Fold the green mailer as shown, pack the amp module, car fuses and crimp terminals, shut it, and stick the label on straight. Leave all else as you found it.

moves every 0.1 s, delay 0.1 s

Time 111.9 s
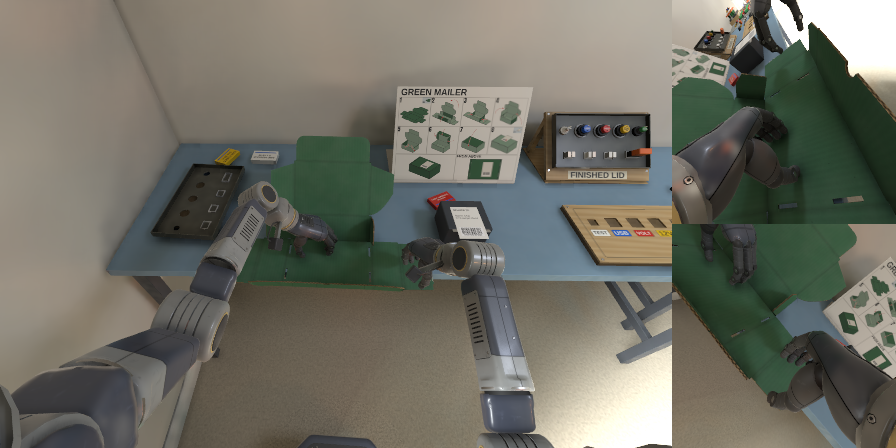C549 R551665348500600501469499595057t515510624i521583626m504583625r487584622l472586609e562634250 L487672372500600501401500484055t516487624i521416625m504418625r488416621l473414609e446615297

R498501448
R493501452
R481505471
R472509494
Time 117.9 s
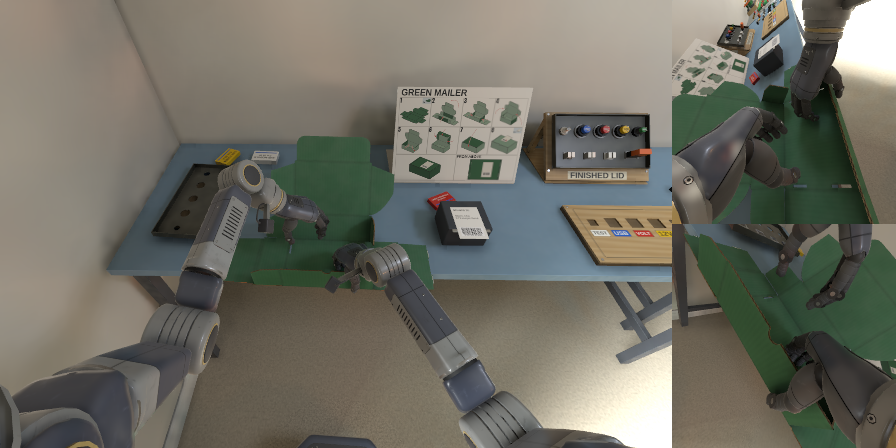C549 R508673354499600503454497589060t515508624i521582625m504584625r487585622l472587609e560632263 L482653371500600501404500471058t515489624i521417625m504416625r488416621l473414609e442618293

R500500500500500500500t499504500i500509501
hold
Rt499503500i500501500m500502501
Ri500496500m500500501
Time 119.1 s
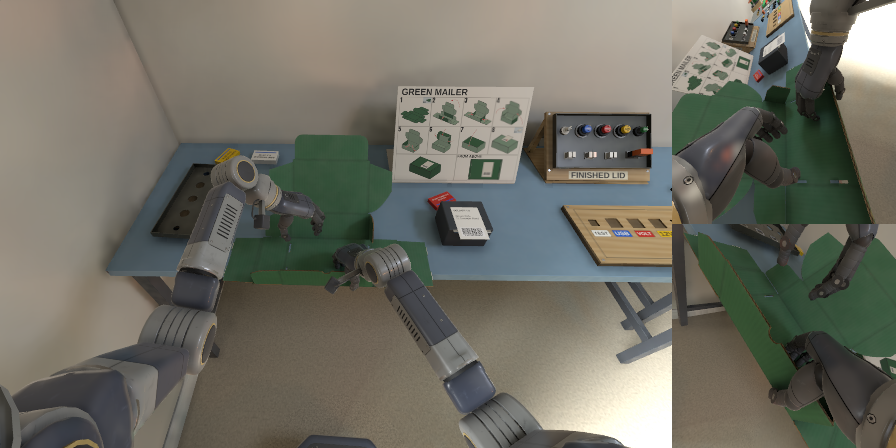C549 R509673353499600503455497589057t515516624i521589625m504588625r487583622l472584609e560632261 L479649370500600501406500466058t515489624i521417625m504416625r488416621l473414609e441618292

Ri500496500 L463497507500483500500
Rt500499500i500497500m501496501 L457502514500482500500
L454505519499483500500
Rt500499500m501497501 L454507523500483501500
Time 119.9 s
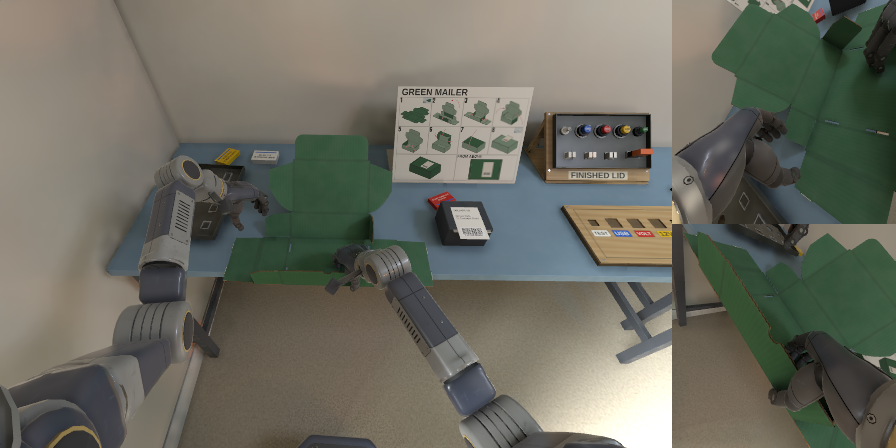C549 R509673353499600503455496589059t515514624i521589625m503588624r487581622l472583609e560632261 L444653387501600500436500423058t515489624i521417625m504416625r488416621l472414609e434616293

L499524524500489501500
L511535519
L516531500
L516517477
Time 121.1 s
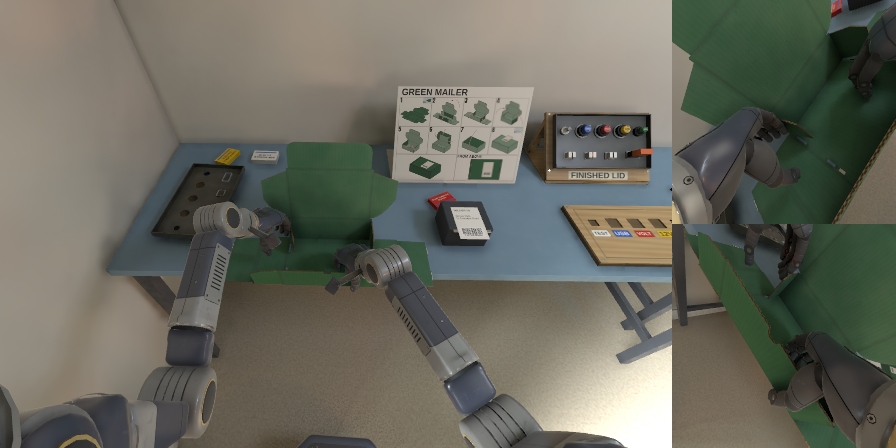C549 R509673353499600503455497589060t515514624i521589625m503588624r487581622l472583609e560632261 L465661373503600507455507411057t515489624i521417625m504416625r488416621l472414609e443630274

L534511507505483498500
L528514511504482499500
L520513511503487499500
L511509509
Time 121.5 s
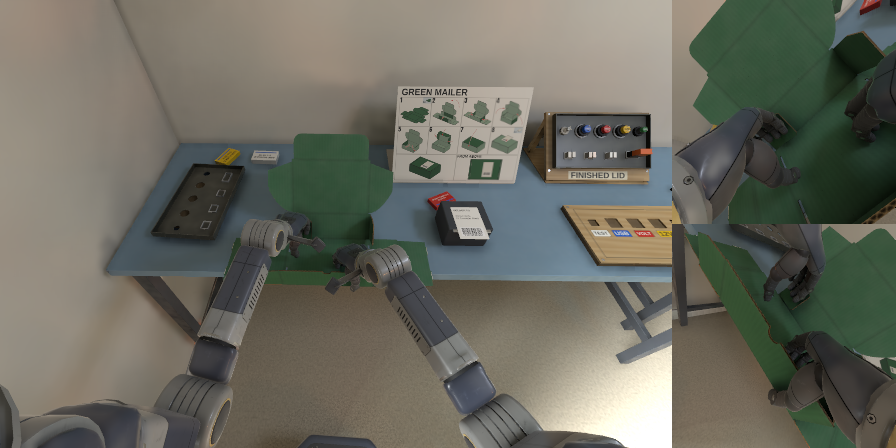C549 R509673353499600503455497589060t515514624i521590625m503589624r487581622l472583609e560632261 L479666376503599514479515403058t515489624i521417625m504416625r488416621l472414609e449632270

R501510494 L504505505
Li500499500
hold
hold
hold
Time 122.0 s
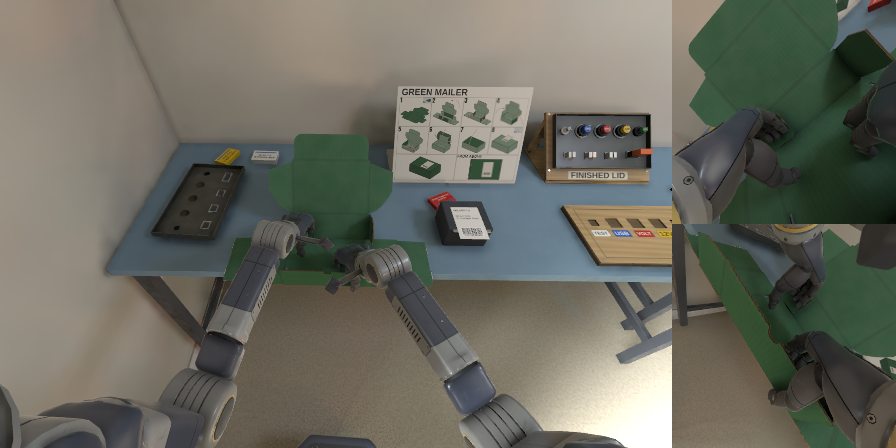C549 R509673353499600503454497589060t515514624i521590625m503589624r487581622l472583609e560632261 L481668378503599515481516403058t515489624i521417625m504416625r488416621l472414609e450631271

hold
Li500499501
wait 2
Li500499500
L490493492499504500500
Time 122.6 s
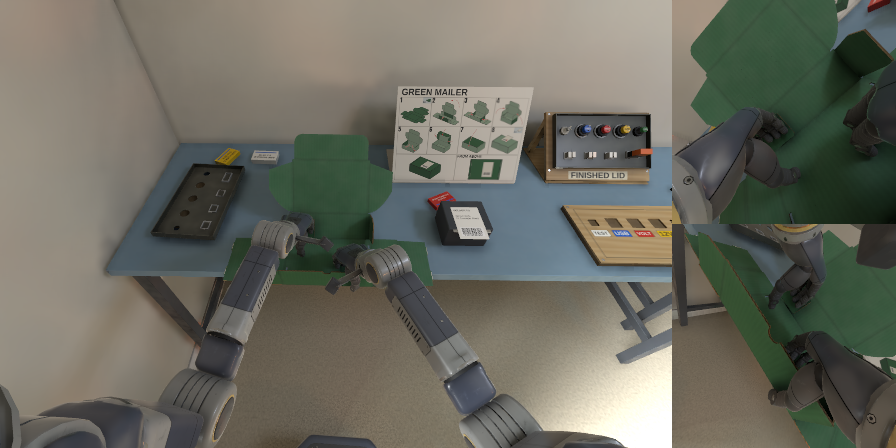C549 R509673353499600503454497589060t515514624i521590625m503589624r487581622l472583609e560632261 L481668378503599515481516403058t515489624i521416626m504416625r488416621l472414609e450631271

L476484482497511501500
L466483482495515502500i500500499
L462486491493515502500
L471491498494510502500
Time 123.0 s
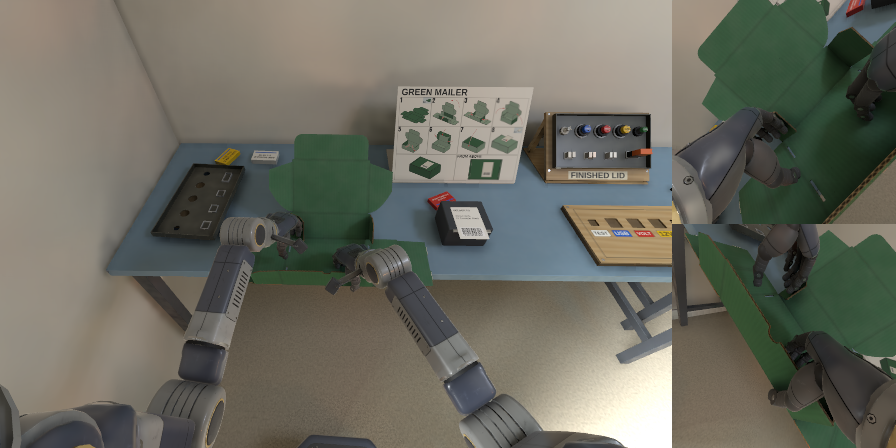C549 R509673353499600503455497589060t515514624i521590625m504589624r487581622l472583609e560632261 L469663372503600509465510407058t515489624i521416626m504416625r488416621l473414609e446632269

L488497500497504501500
L499500499
Li500501500
L500499499
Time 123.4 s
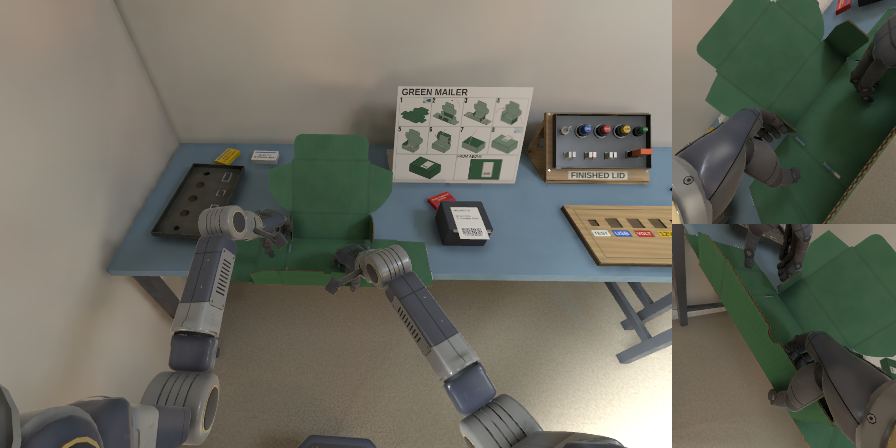C549 R509673353499600503454497589060t515514624i521589625m504589624r487581622l472583609e560632261 L464661372502600505459506409058t515489624i521416625m504416625r488416621l472414609e444631272

L486501501498502501500
L466502502495505502500
L458504492496503502500
L460506476498498501500
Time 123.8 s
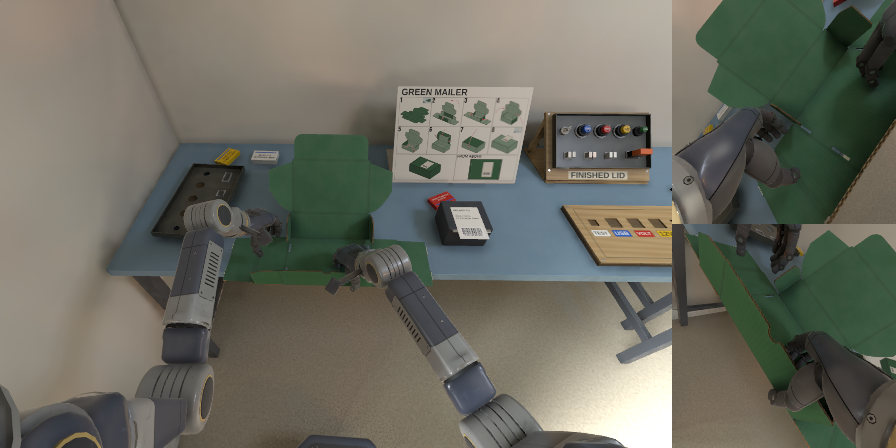C549 R509673353499600503454497589060t515514624i521589625m504589624r487581622l472583609e560632261 L454662372500600501456501410058t515489624i521417625m504416625r488416621l472414609e442629274

L468507462500495500500
L476505456500495500500
L484503453
L489501451
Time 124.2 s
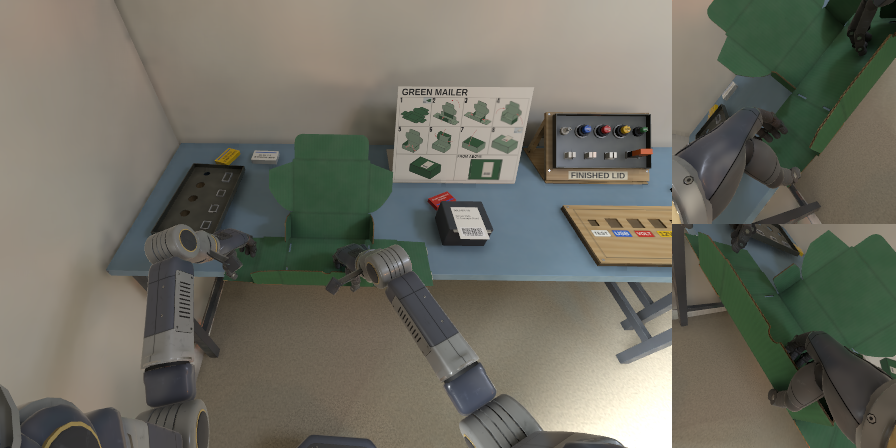C549 R509673353499600503455497589060t515514624i521590625m504589624r487581622l472583609e560632261 L441664355500600500461501408058t515489624i521417625m504416625r488416621l472414609e443634262

L495500449
L501500449
L513499465
L527497489
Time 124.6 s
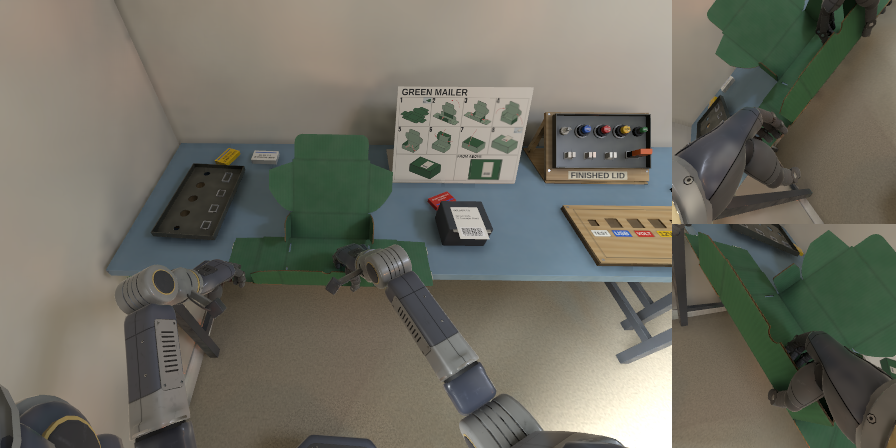C549 R509673353499600503455497589060t515514624i521590625m504589624r487581622l472583609e560632262 L440664334500600501461501408058t515489624i521417625m504416625r488416621l472414609e450636243

L525502513
L513509530
L509510538500499500500
Rt500496500r500504500l500504500 L513506539
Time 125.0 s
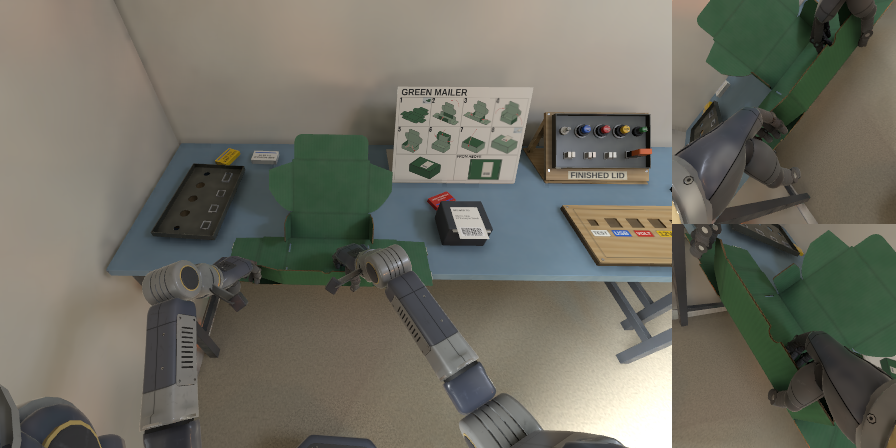C549 R509673353499600503454497589060t515514624i521589625m504589624r487581622l472583609e560632262 L448666341500600500461500408058t515489624i521417625m504417625r488416621l472414609e449636244

Rt500495500i500495500m500496501l500503500 L523503532
Ri500494500m501495501r500503500l500502500 L533501522500498500500
Ri500493500m501494501 L529500511i500499500
Ri501493501 L514499502501499500500
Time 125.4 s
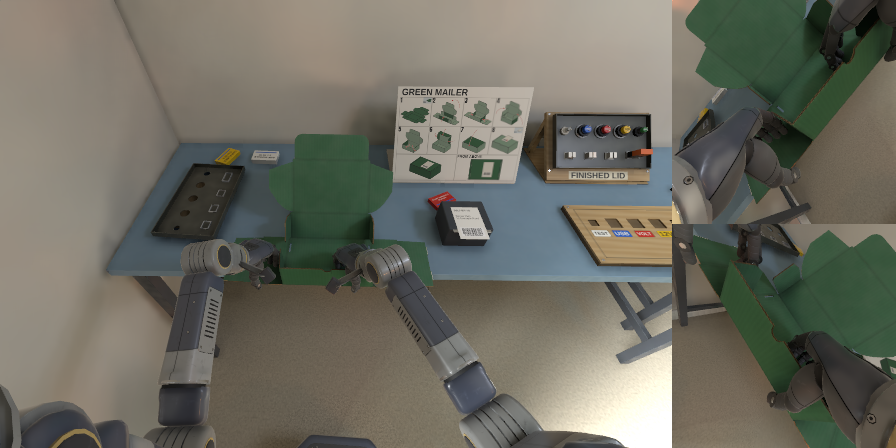C549 R509673353499600503454497589063t515510624i521588625m504588624r487585622l472587609e560632261 L459668353500600499463499407057t515489624i521418625m504416625r488416621l473414609e446635255

Ri500493501m501494502
Ri500493501m501493502
Li500499500
R500500500500500500500i500494500m501492501
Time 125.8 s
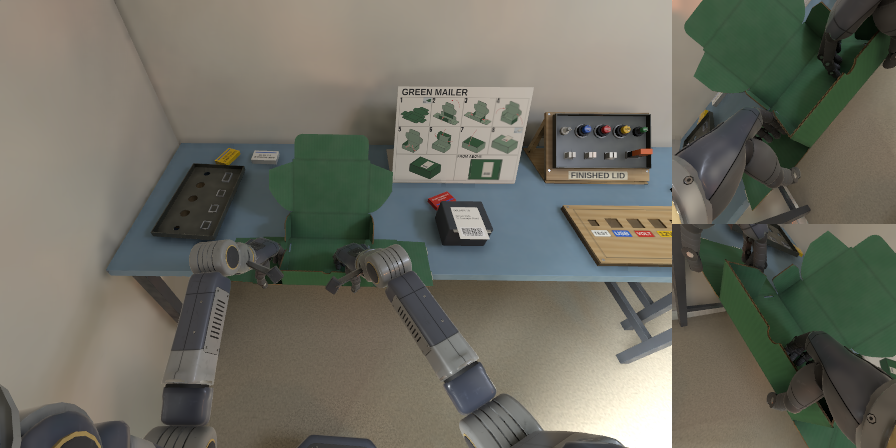C549 R509673353499600503455496589062t515509624i521585626m504587625r487585622l472587609e560632261 L461668353500600500464500407058t515489624i521417625m504416625r488416621l473414609e446635255

hold
Ri500500499m500494500
Ri500504500
Rm499498499
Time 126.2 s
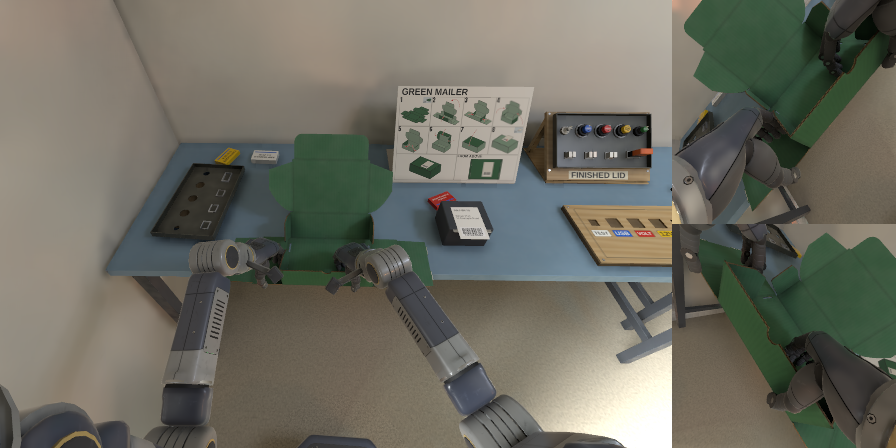C549 R509672353498600504455495589057t515509624i521580625m505582626r487585622l472587609e560632261 L461668353500600500464500407058t515489624i521417625m504416625r488416621l473414609e446635255

R501503496498500499500i500503500 L509500498500499500500i500499501
R502509494496500498500m500500499 L526500497500497500500
R502511493495500498500t499501500 L537500491500496501500
R502512493m500500501 L536500480500495501500i500501500
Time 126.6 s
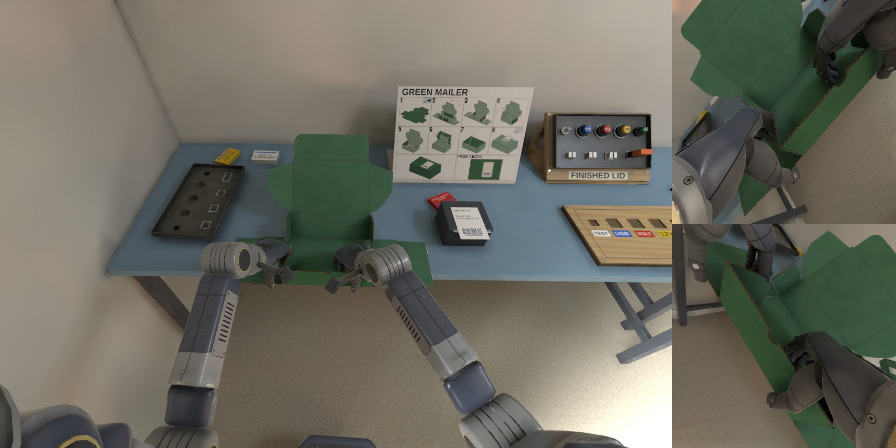C549 R509673353499600503454497589060t515509624i521585625m504583625r487585622l472587609e560632261 L468668352500600500467500406058t515489624i521416626m504416625r488416621l473414609e447635254

Rm500499501 L527500476500496500500
L515500480
Rm500499501 L506500488
Li501501499
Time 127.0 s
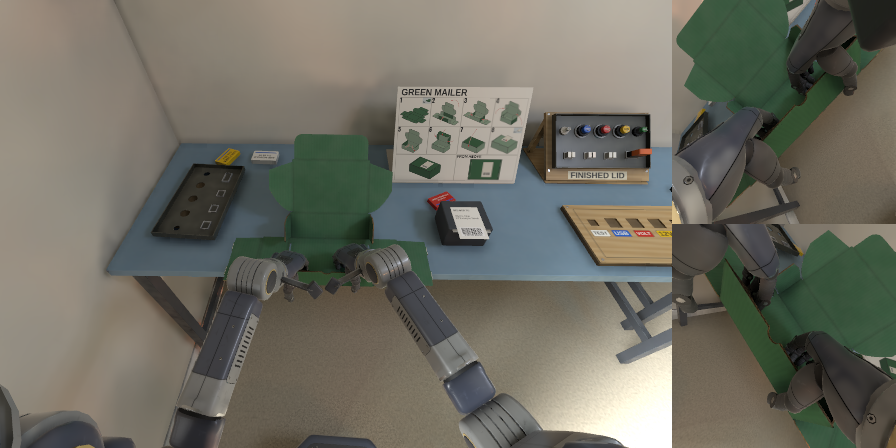C549 R509673353499600503455497589060t515509624i521586625m504584625r487585622l472587609e560632262 L477668344500600500471500404059t515489624i520415626m504416625r488416621l473414609e448636248

R502511495i501498501 Li501503499
Rt500500501i501497501m501500502 L501500499i501504499
hold
Li501505500
Rt500501500 Li501506500
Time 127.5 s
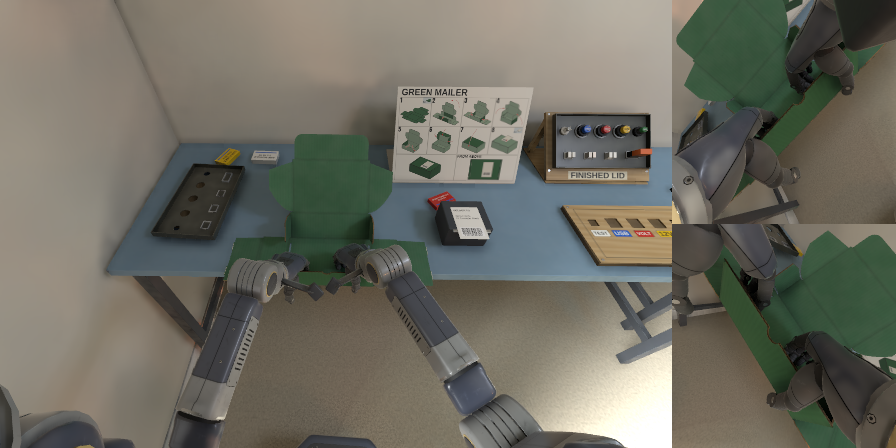C549 R509673353499600503455496589061t515508625i521586626m504584625r487585622l472587609e560632261 L478668343500600500471500404059t515489624i521414625m504416625r488416621l473414609e448636247

hold
Ri500496500 Li501507500
Rm500501502 Li501507500
L494500506i501507500
Rt500501499 L482499522500502500500
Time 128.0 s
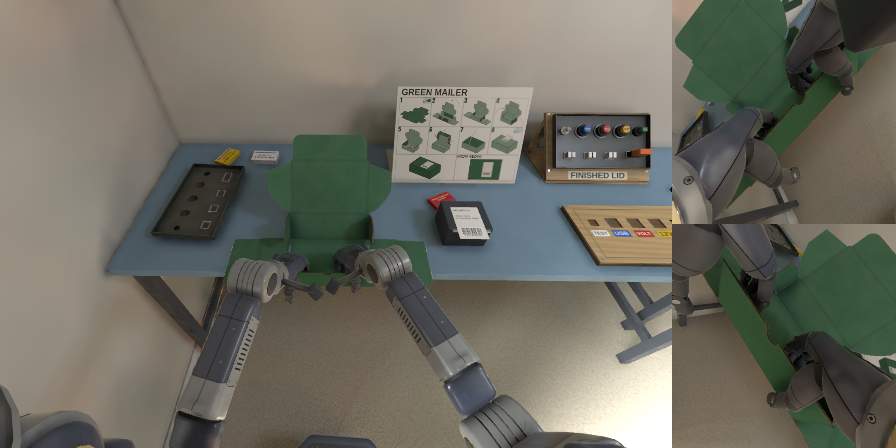C549 R509673353499600504455496589060t515509625i522585626m505583625r487585622l472587609e560632261 L478668344500600500471500404058t515489624i521416625m504416625r488416621l473414609e448636247

Rm499502501 L472492529500504500500t500493500i500500501m500507500r500508500l500507500
L468481523501507501500t500488500i499496500m500512500r500512500l500511500
R501512495495500498500m499503502 L472469514502508504500t500498500i499501500m500504500r500506500l500506500
L482458507502507506500t501492499i499510499r500504500l500504500
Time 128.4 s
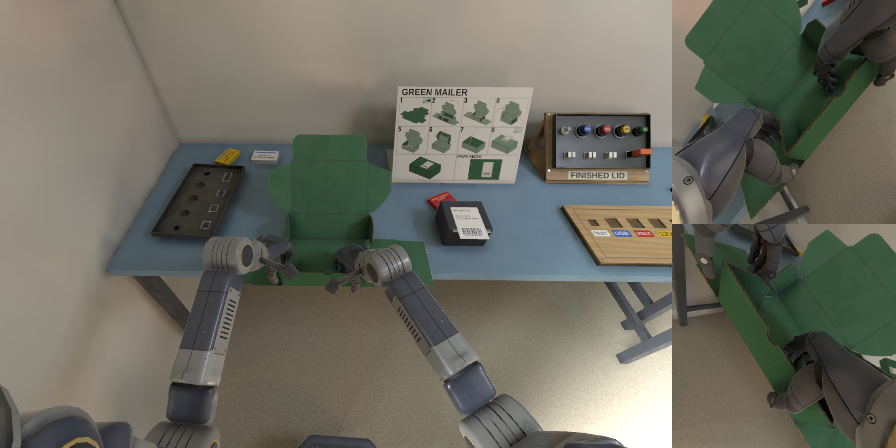C549 R509673353499600503454497589059t515510624i521584625m504583625r487585622l472587609e560632261 L466662354498600501464500407045t515482625i521418625m504425625r488425621l472423609e447635256

Ri500497500m499504502 L491461502502505506500t500499500i500502500m500502500r500502500
R502512495 L497480500t500496500i500505500l500503500
Rm499505502 L500496500i500504500
Li500505500m500503500
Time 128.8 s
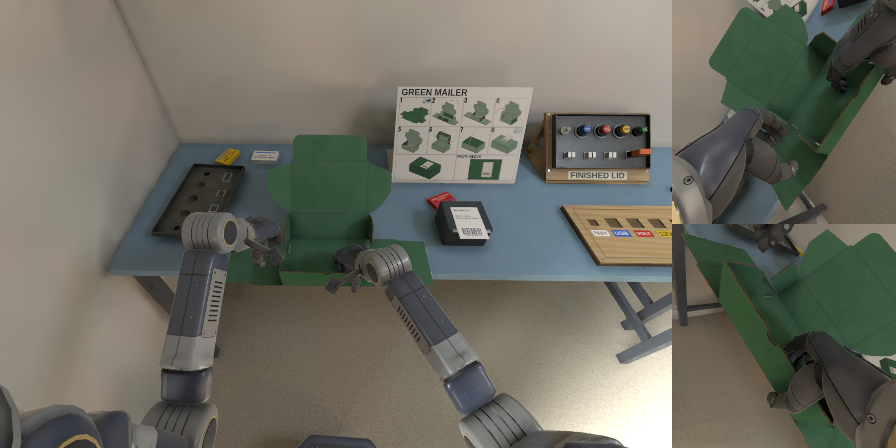C549 R509673353499600503454497589059t515510624i521584625m504583625r487585622l472587609e560632262 L462650355492600504458500409039t515479624i521424625m504427625r488428621l472426609e445634263

Rt500500501 Lt501493499
Rm499506502 Lt502478494i500509498m500506498
Lt500501500i500501500m499500500
L501500501m500499501
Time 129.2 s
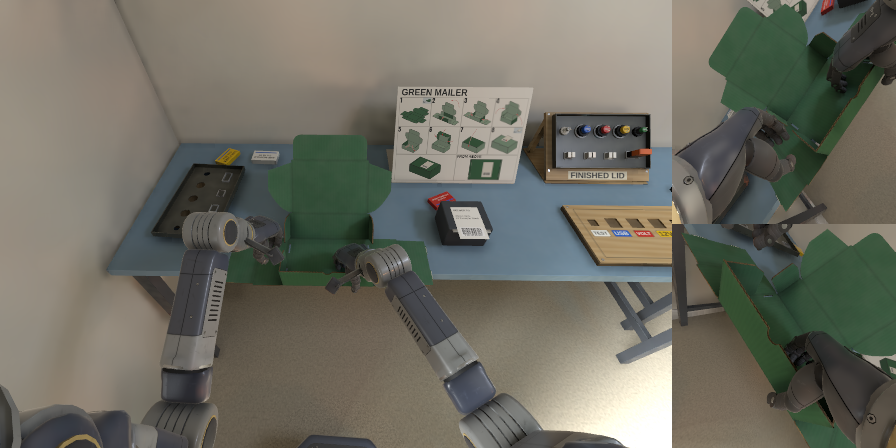C549 R509673353499600503454497589060t515509625i521585625m504583625r487585622l472587609e560632262 L462650355492600504458500409019t516466622i521432624m504431624r488428621l472426609e445634263

Rm499506502
Rm499507502
L500500500
hold
L500500500501501500500t500498500i500502500m500502500r500502500l500502500
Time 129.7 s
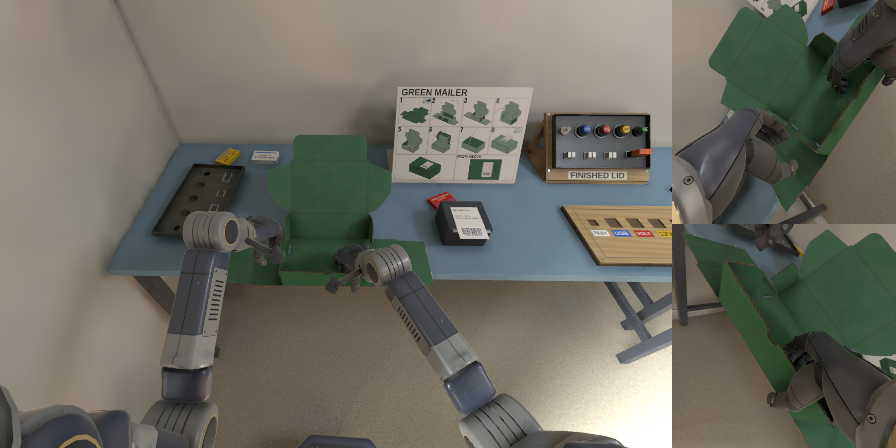C549 R509673353499600503454497589060t515509625i521585625m504583625r487585622l472587609e560632262 L462650355492600504458500409034t515478624i521429625m504429626r488428621l472426609e445633263

Rm499508502 L502499503504506503500t500496500i500501500
Rt500500499 L504497506507511506500t500498500i500501500
L505497507509514507500t500497500i500501500m500501500r500501500
Ri500496500 L505497507510514507500t500501500
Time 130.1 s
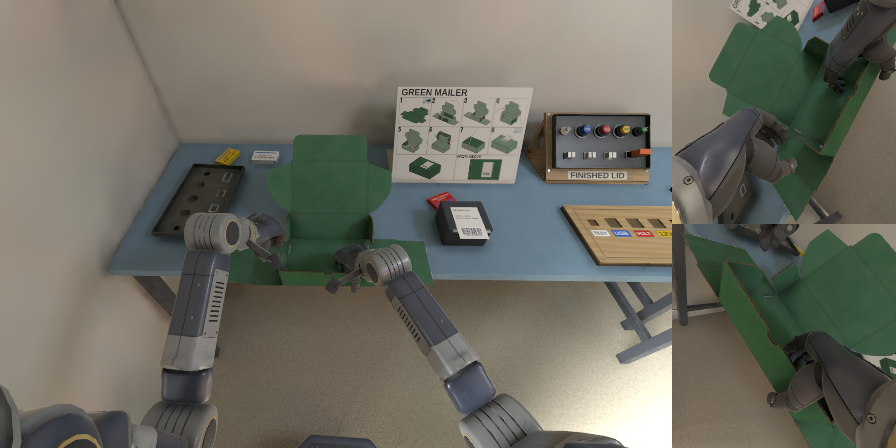C549 R509673353499600503454497589060t515509624i521585625m504584625r487585622l472587609e560632262 L463649357487598512448504415029t515475624i521430625m504431625r488430621l472428609e445634263

L505498507510514507500
Ri500495500m499509502 L504498507510515508500
L504499507509515508500i500499500
L504500507509514507500
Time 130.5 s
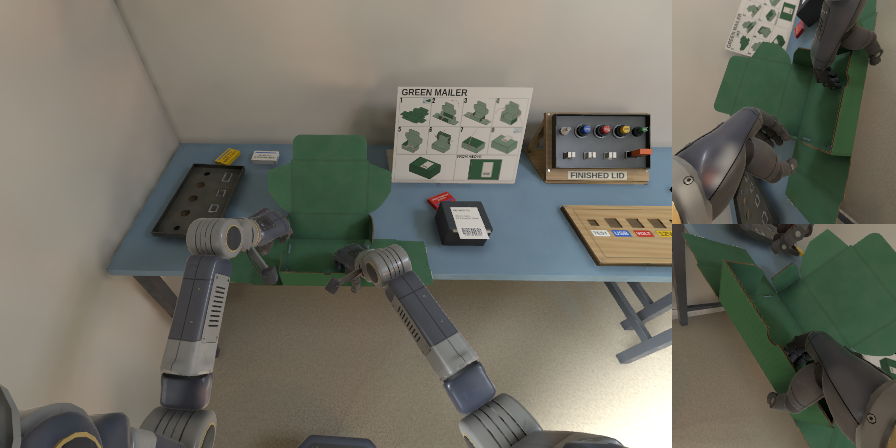C549 R509673353499600503455497589060t515509624i521585625m504584625r487585622l472587609e560632262 L464648361481593531429509430030t515476624i521431625m504431625r488430621l472428609e444634261

L504500507510514507500
L503500508510514507500
Rt501500501m500510503 L502500508509514507500
L502500508509514507500
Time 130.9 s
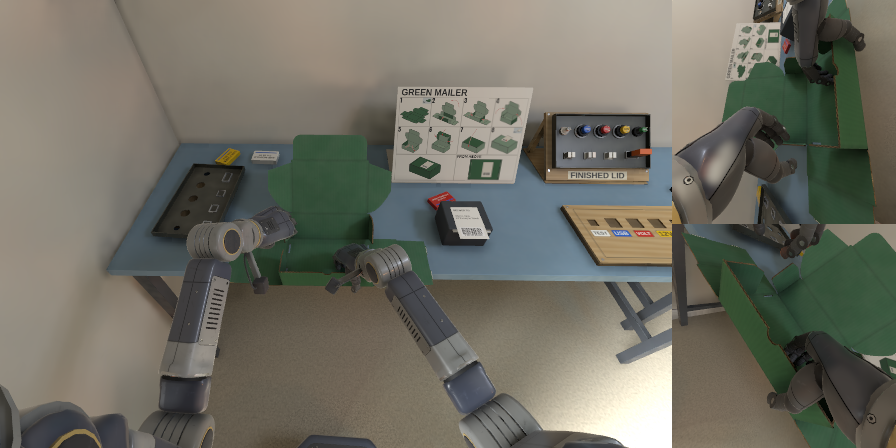C549 R509673353499600503455497589060t515509624i521585625m504584625r487585622l472587609e560632262 L466647365480585548415509448030t515476624i521430625m504431625r488430621l472428609e444634260

L502501508510514507500
Rm499510502 L501501509510514507500
Rm499510502 L501501509509515507500
Rt499500500 L501502509509515507500
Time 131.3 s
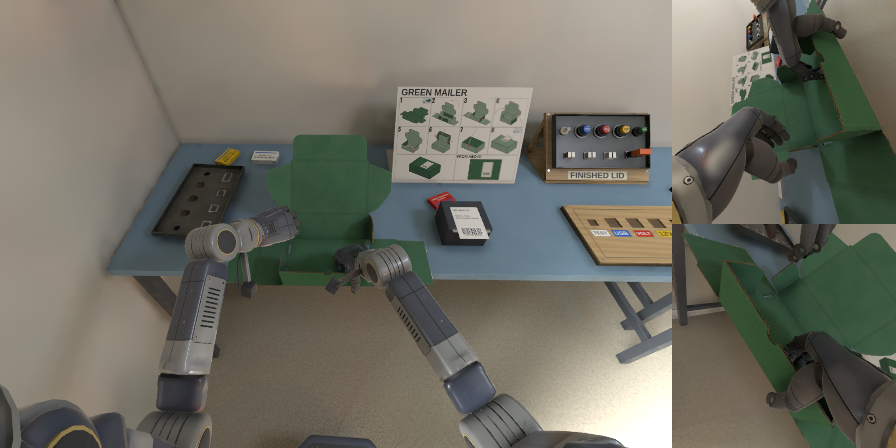C549 R509673353499600503455497589060t516509625i521583625m504584625r487585622l472587609e560632262 L467647370483575564405506469030t515476624i521430625m504431625r488430621l472428609e443634260

L501504508511513506500
L500507508513512505500
Ri500497500m499511502 L500514508514512504500
L500520510514511502500
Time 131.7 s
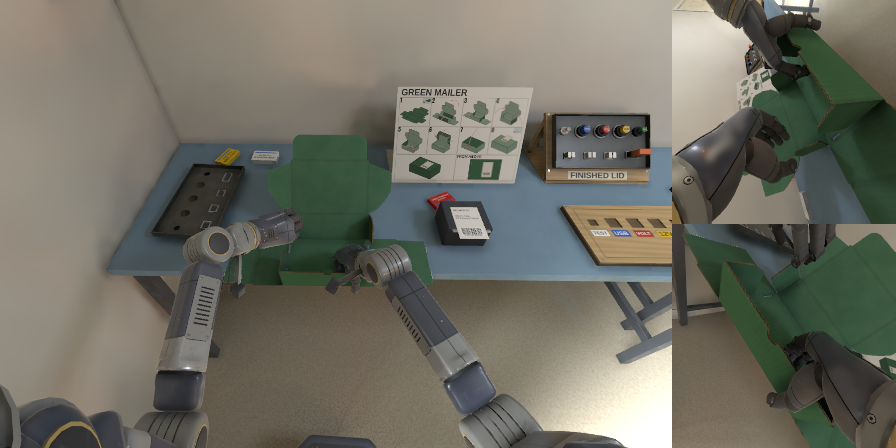C549 R509673353499600503455497589060t515509625i521583625m504584625r487585622l472587609e560632262 L467649374492561579401501489030t515476624i521430625m504431625r488430621l472428609e442634260

L500523514509507501500
Rt500501499i500498500 L500523518504503501500t500497500i500503500m500504500r500503500l500503500
L501520518t500496500i500504500m500505500r500504500l500505500
L501516514t500496500i500504500m500505500r500504500l500505500
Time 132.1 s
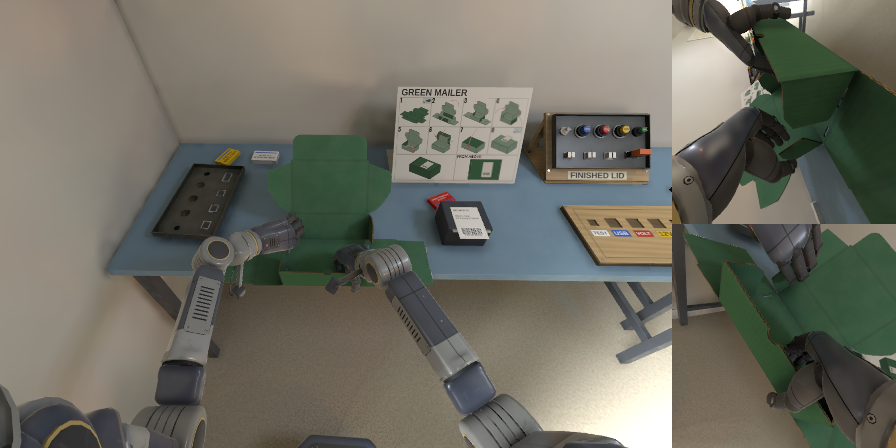C549 R509673353499600503455497589059t515509624i521584625m504584625r487585622l472587609e560632262 L468658380498552586400500498027t515474624i521432625m504433626r488432621l472430609e441634262

Rt499500500 L501509508t500496500i500504500m500506500r500504500l500505500
Lt500496500i500504500m500505500r500504500l500506500
Li500504500m500506500r500504500l500506500
Rm499511502 L500500500t500497500i500504500m500506500r500504500l500506500
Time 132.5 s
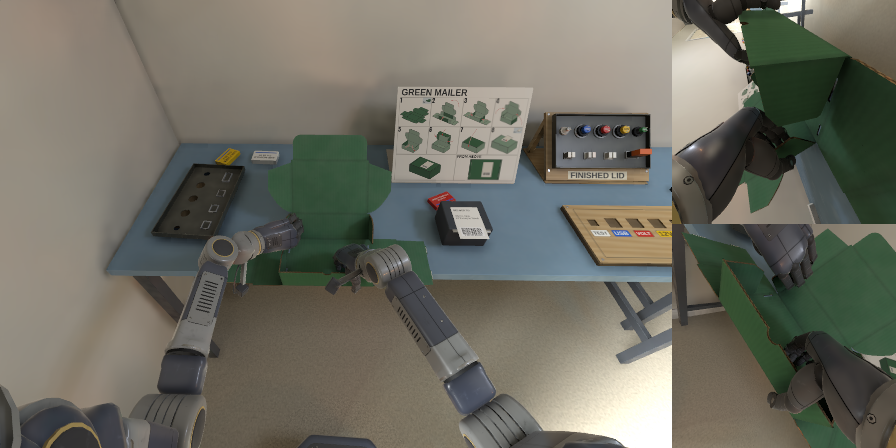C549 R509673353499600503455497589059t515509624i521584625m504584625r487585622l472587609e560632262 L468662383498552586400500498016t515469624i521437625m504440626r488437621l472437610e440633265

Ri501499500 Lt500496500i500504500m500506499r500504500l500506500
Rt500499500 Lt500496500i500504500m500506499r500504500l500506500
Lt500496500i500505500m500505500r500505500l501506500
Lt500496500i500505500r500505500
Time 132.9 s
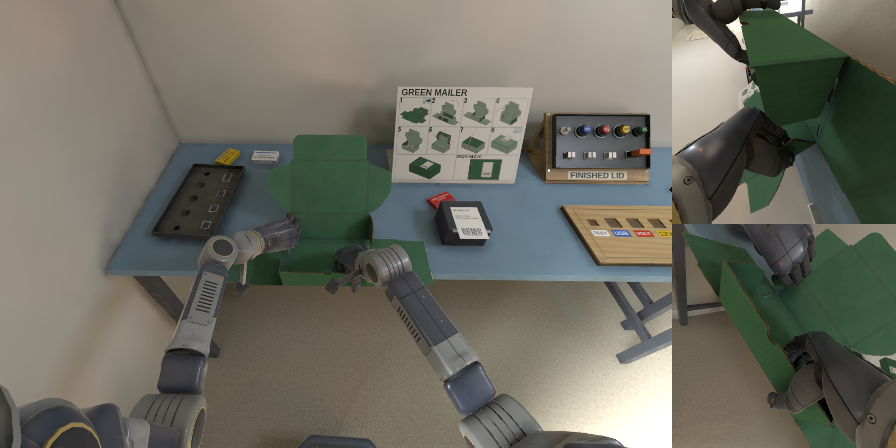C549 R509673353499600503455497589060t515509624i521584625m504584625r487585622l472587609e560632262 L468662383498552586400500498006t515465624i521442625m504447625r488442621l472444610e440633265

Rm499511503 L502501498t500498500i500505500m499500500r500505500
Rt500500501 L504502495499500500500t500501500i500505500r500505500
L507505491498500500500t500496499i500501499m500502499r500507500l500504500
L509507488497500500500t501492498i500502499m501504499
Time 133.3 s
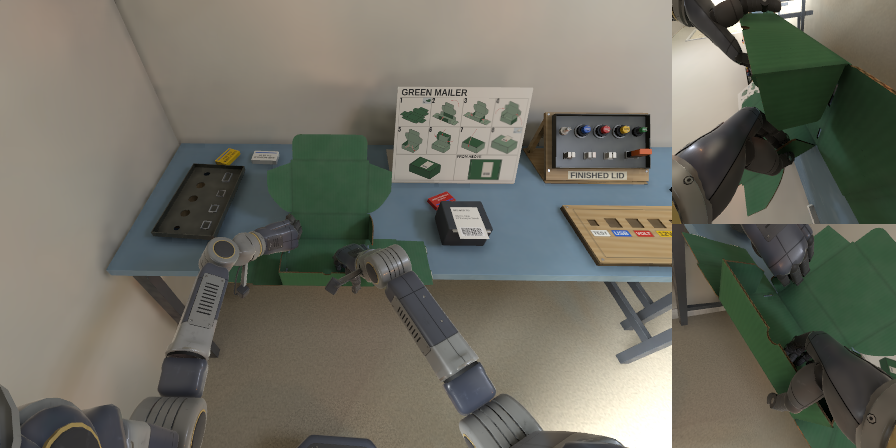C549 R509673353499600503455497589061t515508624i521584625m504584625r487585622l472587609e560632262 L469662382498552585400500498003t515465625i521448626m503448625r488448622l473447610e441633265

Rt501501500i500500501 L510508488497500500500t501487496i500503498m501504498r500502499
L510510490497500500500t502487496r501503499
L508512494497500500500t502487496i500503499m500504499
Rm499511502 L505514496
